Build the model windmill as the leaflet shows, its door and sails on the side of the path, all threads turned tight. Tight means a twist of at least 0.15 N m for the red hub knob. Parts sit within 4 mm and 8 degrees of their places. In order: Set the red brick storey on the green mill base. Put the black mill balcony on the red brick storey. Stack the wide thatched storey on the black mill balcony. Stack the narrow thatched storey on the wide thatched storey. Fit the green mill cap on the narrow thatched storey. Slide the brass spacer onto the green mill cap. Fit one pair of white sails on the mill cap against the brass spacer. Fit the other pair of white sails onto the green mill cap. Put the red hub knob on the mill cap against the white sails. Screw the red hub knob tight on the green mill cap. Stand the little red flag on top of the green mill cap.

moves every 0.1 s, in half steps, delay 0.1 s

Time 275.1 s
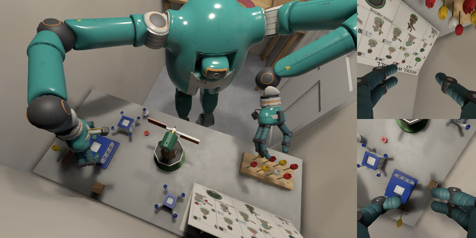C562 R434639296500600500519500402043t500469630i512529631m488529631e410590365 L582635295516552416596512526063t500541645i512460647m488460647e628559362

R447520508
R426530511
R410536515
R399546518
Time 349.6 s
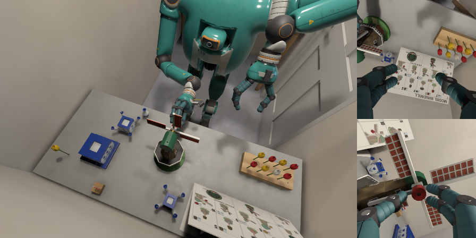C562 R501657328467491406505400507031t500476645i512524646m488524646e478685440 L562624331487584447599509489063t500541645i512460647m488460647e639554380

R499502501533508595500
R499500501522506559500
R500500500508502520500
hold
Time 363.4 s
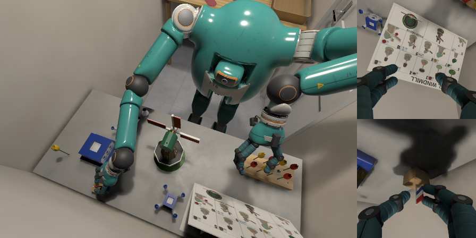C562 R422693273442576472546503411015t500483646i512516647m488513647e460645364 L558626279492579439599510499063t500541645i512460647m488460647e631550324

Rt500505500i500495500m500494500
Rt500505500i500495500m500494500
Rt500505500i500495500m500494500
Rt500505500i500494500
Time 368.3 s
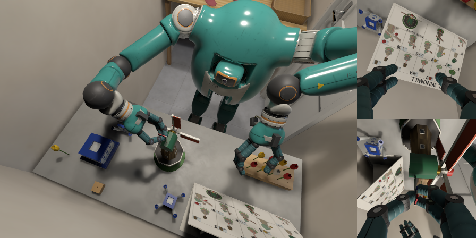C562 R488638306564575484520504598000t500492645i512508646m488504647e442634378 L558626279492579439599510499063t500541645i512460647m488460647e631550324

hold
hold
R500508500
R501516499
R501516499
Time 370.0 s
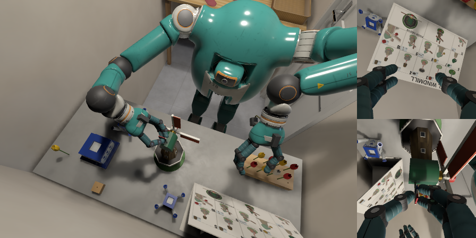C562 R488641306564575484520504598008t500486645i512513646m488510647e442636378 L558626279492579439599510499063t500541645i512460647m488460647e631550324

hold
hold
hold
hold
R499496501
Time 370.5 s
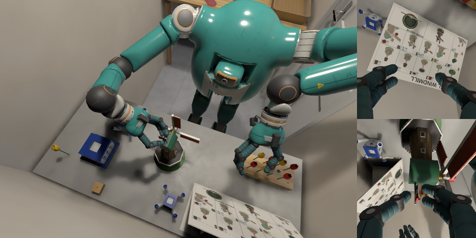C562 R488641306564575484520504598017t500482645i512517646m488517646e442636378 L558626279492579439599510499063t500541645i512460647m488460647e631550324

R493492501
R484482504
R474472508
R463456510e481460509
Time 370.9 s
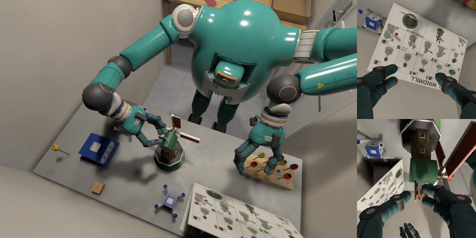C562 R485637307564575484520503598017t500482645i512517646m488517646e441634379 L558626279492579439599510499063t500541645i512460647m488460647e631550324

R453444511e474440516
R447438514e480442513
R447440514e484444512
R454446510e485446511
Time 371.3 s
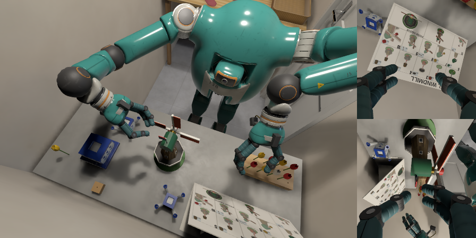C562 R473623310564575484520504598017t500482645i512517646m488517646e437621382 L558626279492579439599510499063t500541645i512460647m488460647e631550324

R464458509e490460507
R480476505e497480503
hold
hold
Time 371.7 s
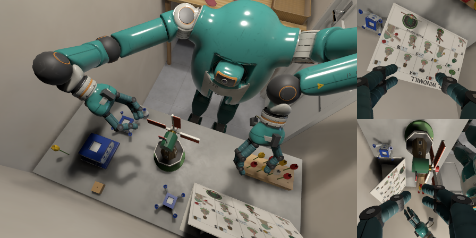C562 R469618311564575484520504598017t500482645i512517646m488517646e435616383 L558626279491579439599510499063t500541645i512460647m488460647e631550324

hold
hold
hold
hold
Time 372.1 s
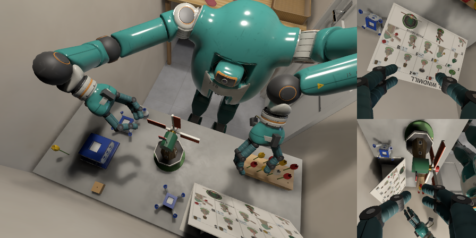C562 R469619311564575484520503598017t500482645i512517646m488517646e436616382 L558626279492579439599510499063t500541645i512460647m488460647e631550324

hold
hold
hold
hold
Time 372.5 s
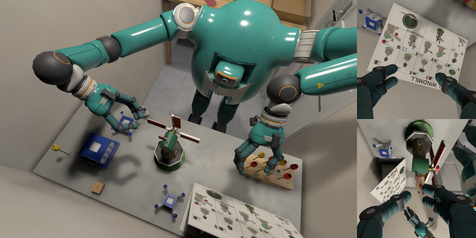C562 R469619311564575484520503598017t500482645i512517646m488517646e436616382 L558626279492579439599510499063t500541645i512460647m488460647e631550324

hold
hold
hold
hold
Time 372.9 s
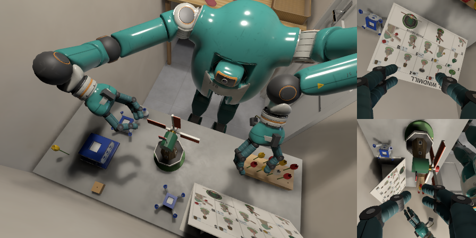C562 R469619311564575484520503598017t500482645i512517646m488517646e436616382 L558626279492579439599510499063t500541645i512460647m488460647e631550324

done
